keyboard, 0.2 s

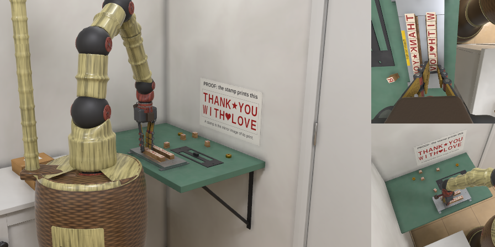R -172 678 1982, 0 100 0, -80 0 -60, 21. Camera 723, 0 28 96, 100 -1 0

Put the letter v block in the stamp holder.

> f1 x11
